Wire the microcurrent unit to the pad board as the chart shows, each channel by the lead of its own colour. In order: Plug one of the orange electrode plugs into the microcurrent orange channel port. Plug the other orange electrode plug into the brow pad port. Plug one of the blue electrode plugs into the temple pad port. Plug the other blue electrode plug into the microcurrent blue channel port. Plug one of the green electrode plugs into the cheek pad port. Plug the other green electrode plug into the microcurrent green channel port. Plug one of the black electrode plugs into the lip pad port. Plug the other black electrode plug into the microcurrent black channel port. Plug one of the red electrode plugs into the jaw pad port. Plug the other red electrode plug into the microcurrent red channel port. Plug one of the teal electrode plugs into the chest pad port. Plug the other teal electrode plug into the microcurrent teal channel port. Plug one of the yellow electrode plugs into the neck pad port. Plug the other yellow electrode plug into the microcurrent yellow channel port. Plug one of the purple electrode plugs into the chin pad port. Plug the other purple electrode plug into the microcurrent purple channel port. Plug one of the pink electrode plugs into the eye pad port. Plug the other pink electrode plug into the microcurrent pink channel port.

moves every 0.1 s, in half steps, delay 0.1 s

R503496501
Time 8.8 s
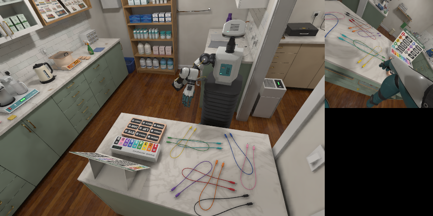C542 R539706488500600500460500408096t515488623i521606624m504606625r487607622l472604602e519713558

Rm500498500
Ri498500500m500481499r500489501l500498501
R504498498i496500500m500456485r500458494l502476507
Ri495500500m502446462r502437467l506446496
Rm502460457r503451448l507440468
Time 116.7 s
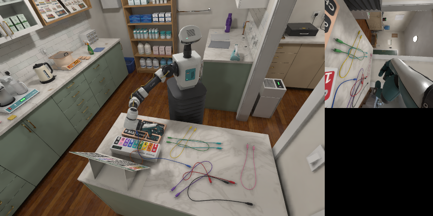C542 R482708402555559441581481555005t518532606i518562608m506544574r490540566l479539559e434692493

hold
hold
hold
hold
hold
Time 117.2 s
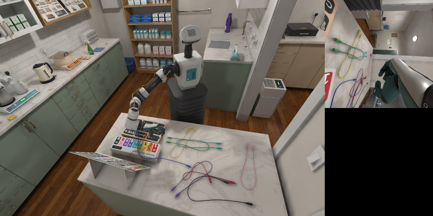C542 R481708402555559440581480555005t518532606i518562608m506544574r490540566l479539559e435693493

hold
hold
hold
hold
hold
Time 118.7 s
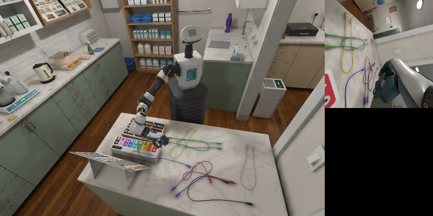C542 R484717387530578446595474515005t518532606i518562608m506544574r490540566l479539559e449703483

R514518467525536500500
R515516469524536498500
R515516473524536498500
R516516475521536497500
R517516477521536497500
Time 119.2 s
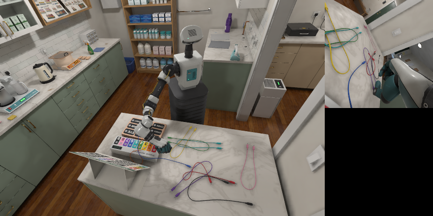C542 R486723380516588456594473481005t518532606i518562608m506544574r490540566l479539559e459707479

R518516479521536497500
R518516479521536497500
R519516480521538497500
R521516484519538497500
R522514486519538497500
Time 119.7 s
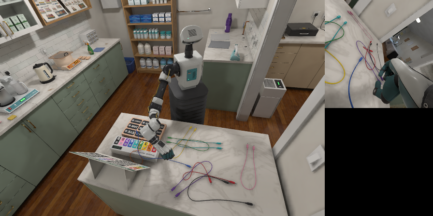C542 R490729374507595471581478446005t518532606i518562608m506544574r490540566l479539559e470711475

R521514488519538497500
R522514490519538497500
R523516492517538498500
R525516491517538498500
R524514494516540496500
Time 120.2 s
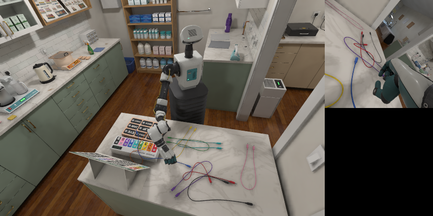C542 R495733372503599484560486421005t518532606i518562608m506544574r490540566l479539559e482713472

R526514497516540496500
R527514499514540497500
R527514499512540498500
R528514501511542499500
R527514503511542499500
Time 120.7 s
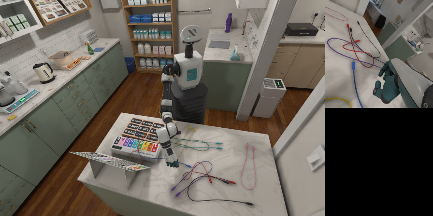C542 R500737371503600495533494406005t518532606i518562608m506544574r490540566l479539559e493715472

R528512505509542500500
R529512507509540500500
R532512508507542501500
R533510509505542502500
R532510512504542503500
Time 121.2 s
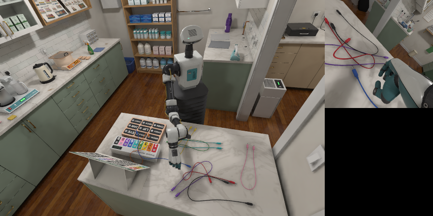C542 R507741372503600501495501400005t518532606i518562608m506544574r490540566l479539559e505716473

R533508514504542503500
R534508516502542504500
R534506516498540505500
R529504516498534505500
R521502513497526504500
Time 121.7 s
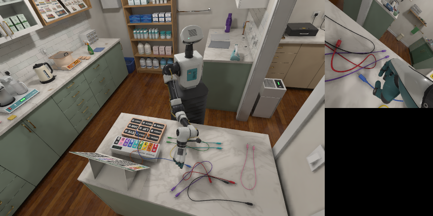C542 R515744375501600501463501407005t518532606i518562608m506544574r490540566l479539559e516716475

R514500508497516504500
R508500507499510503500
hold
hold
hold
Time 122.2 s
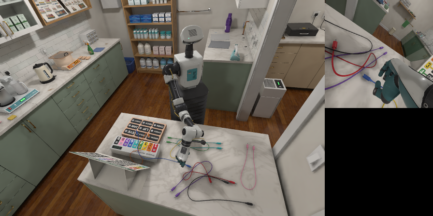C542 R516744376500600500455500411005t518532606i518562608m506544574r490540566l479539559e519716476

R511512499500502500500
R518526495499504498500
R517536498500504500500
R509532500
R504522503
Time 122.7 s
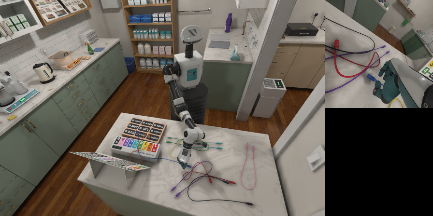C542 R519750375500600500453500412005t518532606i518562608m506544574r490540566l479539559e520715476

hold
hold
hold
R501498502
R500502500
R498506501
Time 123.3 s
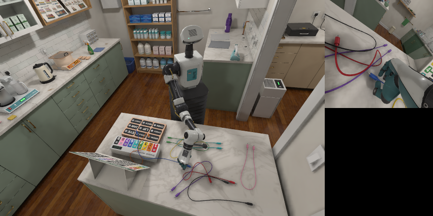C542 R519752375500600500453500412005t518532606i518562608m506544574r490540566l479539559e520716476

R498508501
R499510503
R502510504
R502508504
R502496504
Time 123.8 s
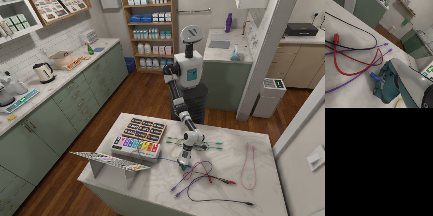C542 R518755375500600500453500412005t518532606i518561607m506544574r490540566l479539559e519716476

hold
hold
hold
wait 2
R504494503
R505494502
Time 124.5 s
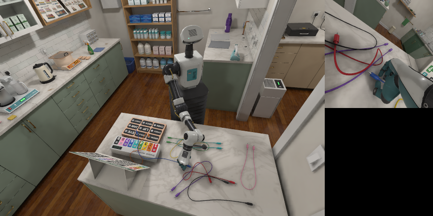C542 R519754375500600500453500412005t518532606i518562608m506544574r490540566l479539559e520716476

hold
hold
R503496501
R504498503
hold
hold
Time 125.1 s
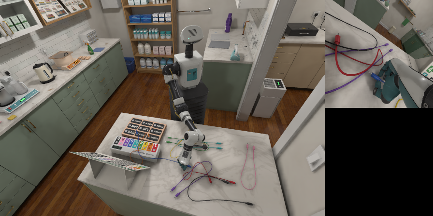C542 R519754375500600500453500412005t518532606i518562608m506544574r490540566l479539559e520716476

hold
hold
Rt500503500i500497500
Rt500504500i501495500
Rt500504500
Rt500499500
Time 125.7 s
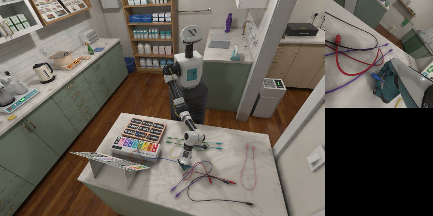C542 R519754375500600500453500412001t518535606i518559608m506544574r490540566l479539559e520716476

Rt500502498i500497498m500500499r500500499
R501498502t501507496i501493496m500500497r500500497l500500497
R501498502t501512494i502490494
R501498502t501507496i501493496m500500497r500500497
R501498502t501505498i501494498m500500497r500500497l501501498
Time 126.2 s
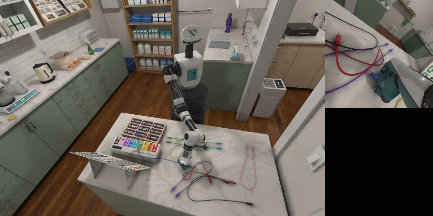C542 R519755375500600500453500412000t518538604i519554606m507544571r490540563l479540557e520716476

R501500502m500500497l501501498
Rt501506498m500500497r500500497l501501498
Rt501507497i501493497m500500497l500500498
Rt501509496i501492496m500500497r500501497l500500498
Rt501510495i502491495m500500497l500500498
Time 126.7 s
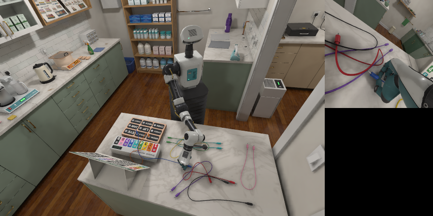C542 R519755375500600500453500412000t518538605i519554607m507544566r490540559l479541554e520715476

Rt501511495i502490495m500500497r500501498l500501498
Rm500501498r500501498
Rl500501499
R502502504
R501488502500500500500r499501499
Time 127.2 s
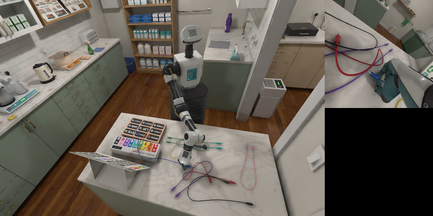C542 R519755375500600500453500412000t517539605i519554607m507545563r490542556l478542551e520715476

R502470504
R494444501498500501500
R477418495493500504500t502511494i502489493r500501500
R454402487486500508500
R436398483482500510500
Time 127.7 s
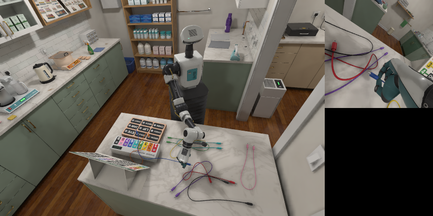C542 R515741373498600496453495412000t517539605i520554607m507545563r490543556l478542551e518715475

R427404483481500511500
R422404486479500512500
R420406492480500513500
R419404499481500515500
R421402505481500515500
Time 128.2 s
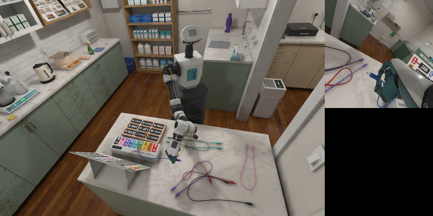C542 R496719369488597480455477414000t517539605i520554607m507545563r490543556l478542551e509714472

R422402511481500515500
R422404516484498516500
R423406522484498516500
R423404526486498517500
R427404533487496518500
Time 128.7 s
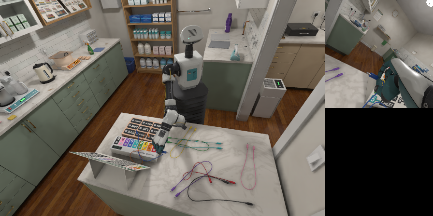C542 R476697372477591466460459418000t517539605i520554607m507545563r490543556l478542551e496713470

R429400537488494520500
R434402541490494519500
R435402543491494521500
R436402545493494524500
R432410547495496528500
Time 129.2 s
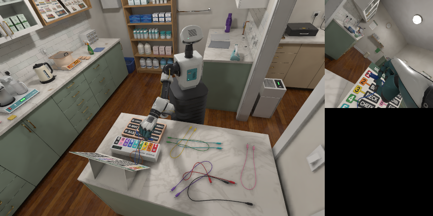C542 R459674381464583458472447420000t517539605i520554607m507545563r490543556l478542551e479709470

R425430546500500532500
R420464542508504535500
R421514535518508533500
R428560526525512529500
R437590523530512525500
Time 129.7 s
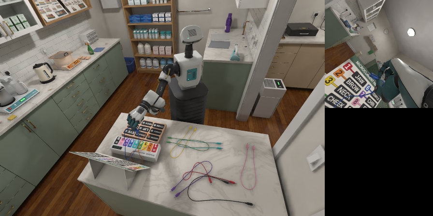C542 R440670389442574466483448416000t517539605i520554607m507545563r490543556l478542551e462707476

R445602524531512519500
R449606528533510514500
R451606532532510512500
R451604536532510512500
R452604540532510512500
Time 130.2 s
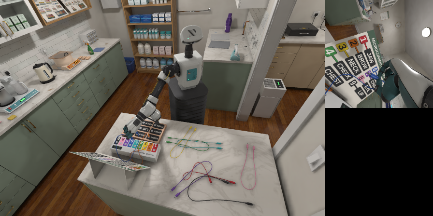C542 R426696396430571490481469407000t517539605i520554607m507545563r490543556l478542551e453712489

R454600546533510509500
R455598550532510508500
R453596556532510508500
R456588556529508507500
R465570549523508505500
